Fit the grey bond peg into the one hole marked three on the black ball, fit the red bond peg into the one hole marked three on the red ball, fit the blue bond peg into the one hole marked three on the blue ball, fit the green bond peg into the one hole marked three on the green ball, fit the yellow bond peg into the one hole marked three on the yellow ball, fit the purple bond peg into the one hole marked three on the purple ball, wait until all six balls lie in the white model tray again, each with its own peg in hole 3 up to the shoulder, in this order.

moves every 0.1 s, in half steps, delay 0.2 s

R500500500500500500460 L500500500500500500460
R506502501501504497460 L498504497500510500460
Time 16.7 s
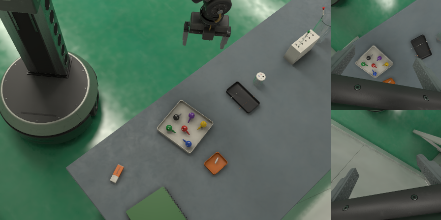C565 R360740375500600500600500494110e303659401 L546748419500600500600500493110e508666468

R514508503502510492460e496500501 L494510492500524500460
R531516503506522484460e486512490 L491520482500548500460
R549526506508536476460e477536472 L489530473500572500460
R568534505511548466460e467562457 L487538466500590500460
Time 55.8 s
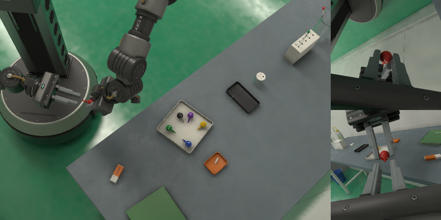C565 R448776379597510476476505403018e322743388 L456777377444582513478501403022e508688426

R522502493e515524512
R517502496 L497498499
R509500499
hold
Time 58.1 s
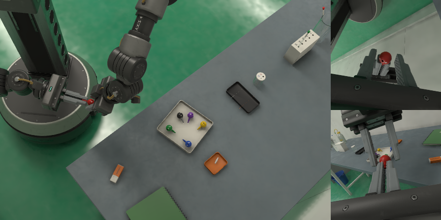C565 R453776378597510478477510403005e326748391 L456777377444582514478501403035e508688426

R502498503597510476500 L498500501502500506500
R499496503605510473500 L498498501501500509500
R499496503606510475500 L498498501501500509500
R499496503606510475500 L500500500503500508500
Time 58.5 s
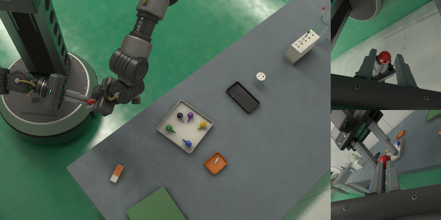C565 R454776379597509477477565427005e324757394 L456777377441580514477500403035e508689426

R501496502593510477500e502544528 L500500500502500506500
R500496500573508483500 L500500500501500504500
R500498500545504489500
R498498501521502496500
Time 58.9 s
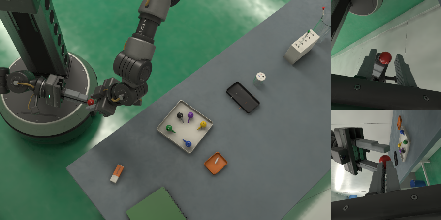C565 R454775379597509477488598488005e323769400 L456777377437576515478500403035e509691426

hold
R500498500500500500500
R500500500
hold
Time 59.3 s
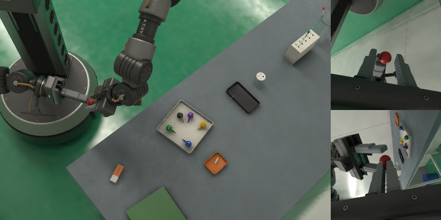C565 R454775379597510477491600503005e323771402 L456777377437576515477500403035e509691427

L500500500500500500465
hold
hold
hold
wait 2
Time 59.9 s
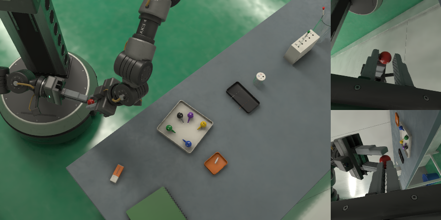C565 R454775379597510477491600502005e323771402 L456777377437576515477500403023e509691427

hold
R492498503
R484498506
R476498507
R471496507
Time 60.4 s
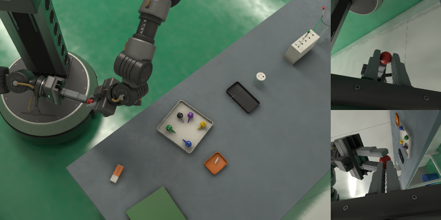C565 R453775379597510477491600502005e323771402 L456777378436576515477500403022e509691426

R471496507
R479498504 L498500501498502501500
L498500501488516503500
L500500500471534507500
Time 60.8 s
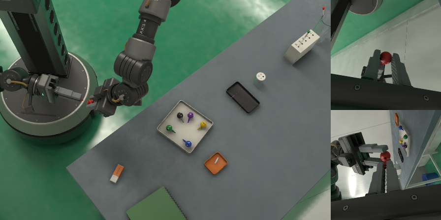C565 R448774381597510477491600502005e318772401 L456777377437576515477500403022e509691427

R500500500 L500498500452556511500
L498500501438574515500
L498500501432582517500
L500500500429584516500
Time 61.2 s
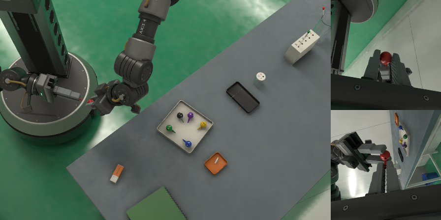C565 R448774381597510478491600502005e317772401 L456777377436576515451475416022e509690426

L500498500427586517500
L500498500429586516500
L500498500429586516500
L498500501429586516500
